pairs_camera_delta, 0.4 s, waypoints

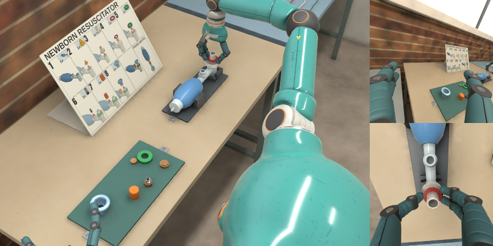R 99 -231 1650, -1 67 74, -85 -41 35, 31, tips 0 -23 145, 12 24 146, -12 25 147. L -254 216 975, -50 -57 65, 85 -46 25, 126, tips 0 75 145, 12 -74 147, -12 -74 147. Base. Camera 1919, 1 -70 -71

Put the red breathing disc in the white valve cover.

R: position x=+0 y=-2 z=-2 rotation rx=-0.1 ry=+0.1 rz=-0.1 grip=+3 thumb thumb_x=+0 thumb_y=-2 thumb_z=+0 index index_x=+0 index_y=+2 index_z=+0 middle middle_x=+0 middle_y=+2 middle_z=+0 | L: position x=+0 y=+0 z=+0
